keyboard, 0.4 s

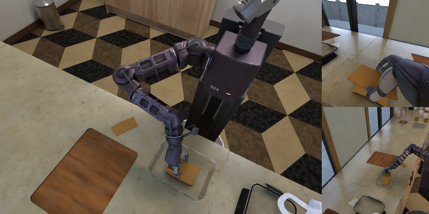R 126 753 225, 49 84 -25, -47 1 -88, 34, tips 13 8 97, 13 70 97, 5 38 53, -8 36 47, -19 35 43. Camera 841, 4 83 56, 100 -5 0

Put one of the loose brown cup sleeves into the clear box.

> f45 w1 x15
